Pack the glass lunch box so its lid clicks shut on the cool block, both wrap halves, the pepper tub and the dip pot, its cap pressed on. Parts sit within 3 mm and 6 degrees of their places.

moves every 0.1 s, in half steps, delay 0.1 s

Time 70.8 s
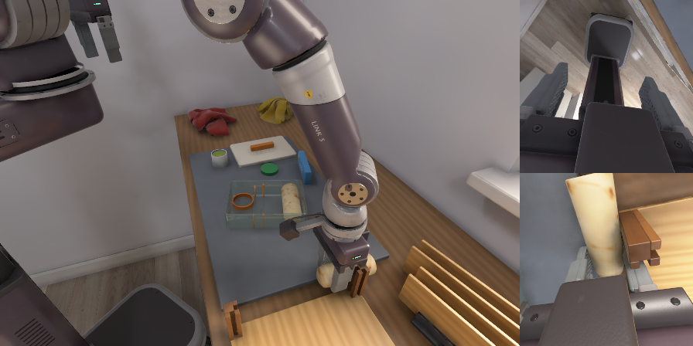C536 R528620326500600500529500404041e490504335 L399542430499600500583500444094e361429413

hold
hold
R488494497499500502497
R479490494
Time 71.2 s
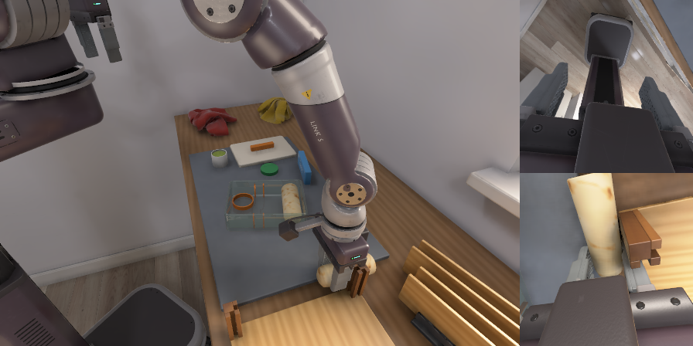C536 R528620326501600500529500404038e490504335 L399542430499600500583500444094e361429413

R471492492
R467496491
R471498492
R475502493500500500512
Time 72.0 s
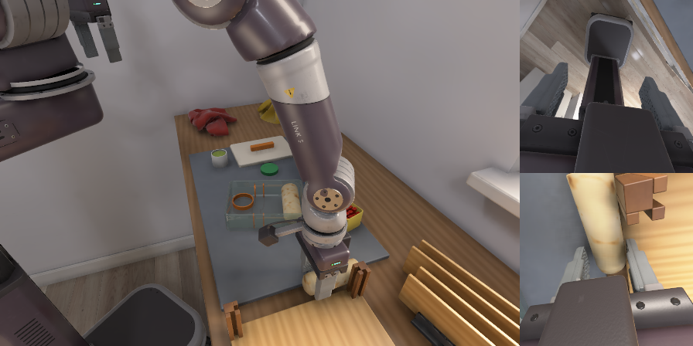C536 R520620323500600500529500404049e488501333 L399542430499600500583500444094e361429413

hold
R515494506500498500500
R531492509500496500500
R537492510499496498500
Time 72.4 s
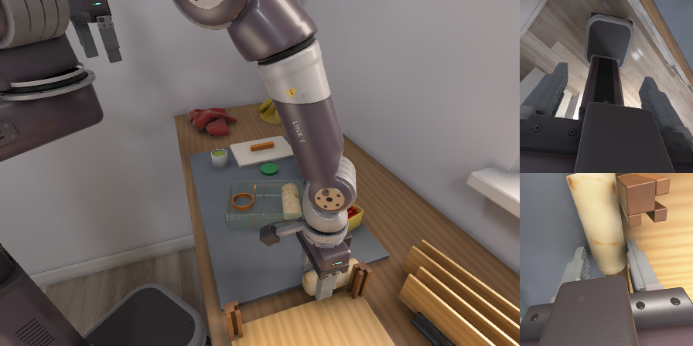C536 R521620324499600500529500404049e489501333 L399542430499600500583500444094e361429413

R529492508501496498500
R517494505
hold
hold
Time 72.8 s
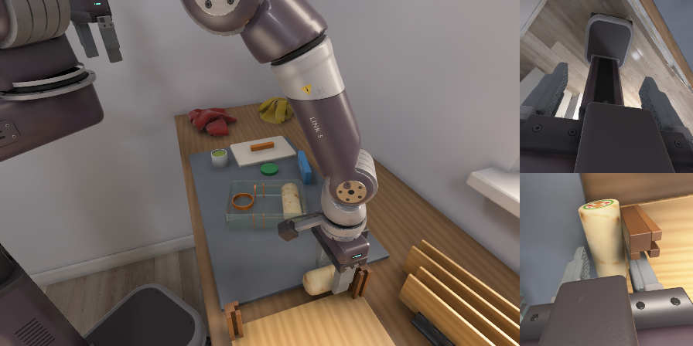C536 R528619325500600500532500405049e490503335 L399542430499600500583500444094e361429413

R496496499498500499491
hold
hold
hold
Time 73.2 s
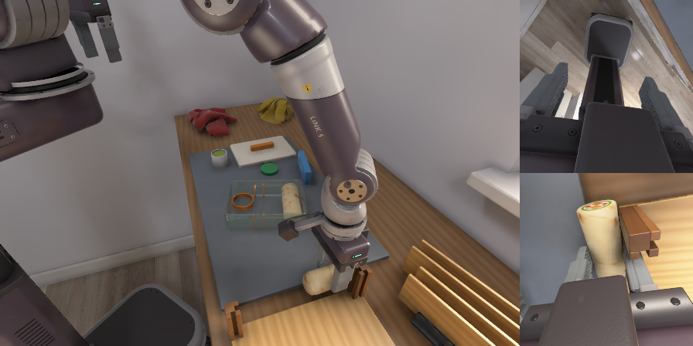C536 R528619325500600499532499405042e490502335 L399542430499600500583500444094e361429413

R498498501502500501496
hold
hold
hold
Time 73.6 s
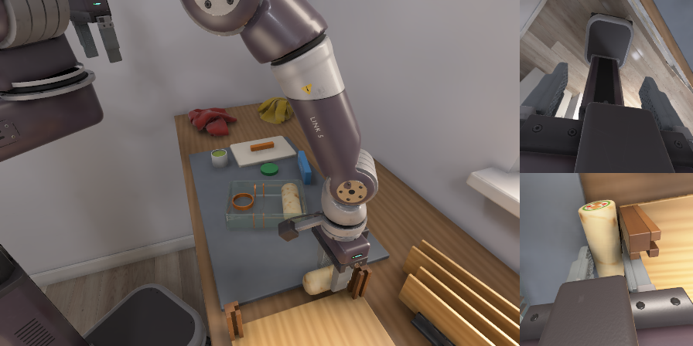C536 R528619325500600500532500405039e490502335 L399542430499600500583500444094e361429413

R497472503500500500497
R496444505500500500496
R494424507500500500509
R488418511500496500500
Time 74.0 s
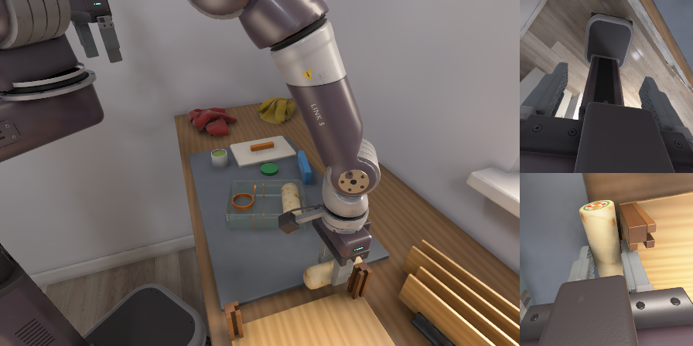C536 R528615325500600500532500405037e490497335 L399542430499600500583500444094e361429413

R481424530500482500500
R471438552500464500500
R458466573499446502500
R450494590499432502500
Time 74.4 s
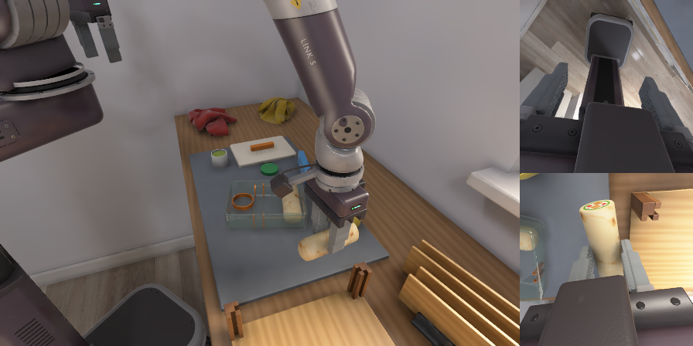C536 R524598332501600500545499411037e486481340 L399542430499600500583500444094e361429413

R445506597500426500500
R445508597500424500500
R448508593502426501500
R450506588502432501500
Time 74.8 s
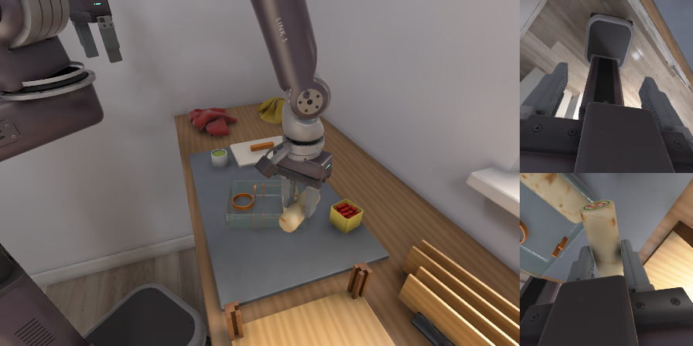C536 R515598350501600499580499440037e483477353 L399542430499600500583500444094e361429413

R456504575500442500500
R464504560500452500500
R473502544502464501500
R481500530502476501500
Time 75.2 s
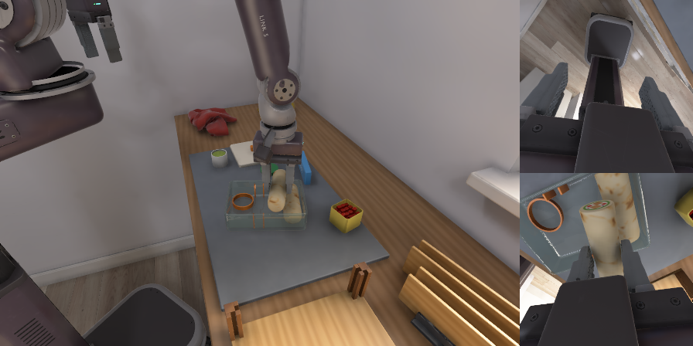C536 R505600369501600499599499488037e480477365 L399542431499600500583500444094e361429413

R489498516502488501500
hold
hold
R498498499500500500500
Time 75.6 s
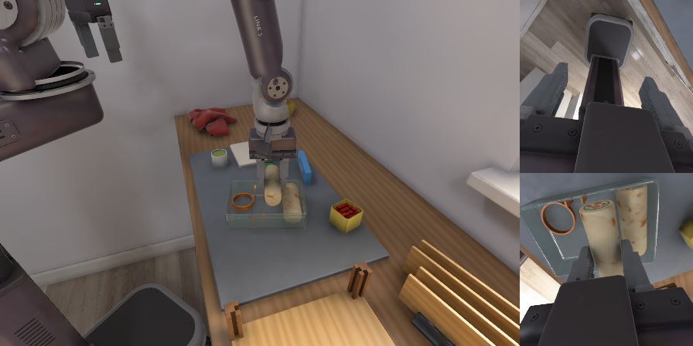C536 R503600373500600500600500499037e479477368 L399542431499600500583500444094e361429413

hold
hold
R498508501
R499522502
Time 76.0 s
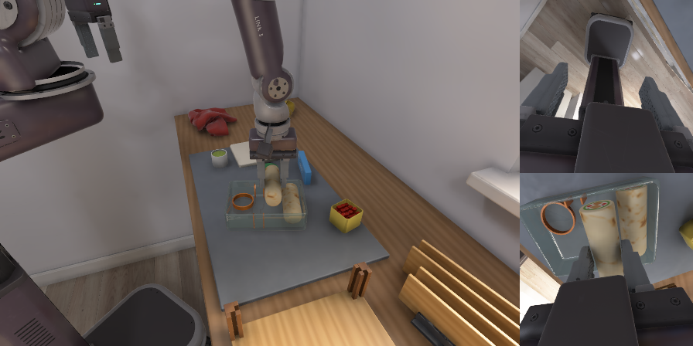C536 R503601373500600500600500499037e479477368 L399542430499600500583500444094e361429413

R498532501
R498534499
R498528499
R498518499
